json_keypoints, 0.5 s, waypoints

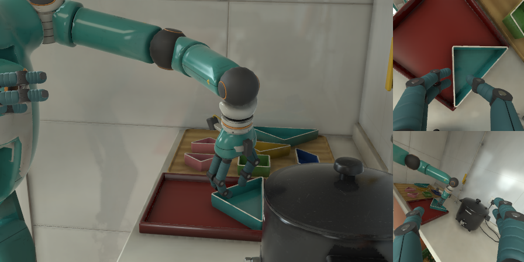R 443 -161 338, 48 88 -7, 81 -41 42, 126, tips 0 -75 146, 12 74 147, -12 74 147. L 561 246 82, -14 25 -96, 40 90 18, 27, tips 0 22 145, 12 -22 146, -12 -21 147. Base. Camera 1003 -600 521, -51 80 -32, 84 54 1
{"right": {"points": [385.7, -266.0, 347.0, 383.8, -131.1, 307.7, 502.3, -190.7, 369.0], "thumb": [0.0, -74.9, 145.6], "index": [11.5, 73.6, 146.7], "middle": [-11.5, 73.6, 146.7]}, "left": {"points": [577.5, 215.6, 197.4, 570.0, 266.6, 86.5, 551.5, 224.5, 78.3], "thumb": [0.0, 22.3, 145.3], "index": [11.5, -21.7, 146.4], "middle": [-11.5, -21.4, 146.7]}, "base": [0.0, 0.0, 0.000]}

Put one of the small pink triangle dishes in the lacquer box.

{"right": {"points": [385.9, -266.0, 347.1, 384.0, -131.1, 307.7, 502.5, -190.7, 368.9]}, "left": {"points": [509.9, 293.9, 203.2, 514.9, 328.0, 85.9, 476.4, 300.9, 85.8], "thumb": [0.0, 23.2, 145.0], "index": [11.5, -21.9, 146.4], "middle": [-11.5, -21.5, 146.7]}, "base": [0.1, 0.0, 0.000]}
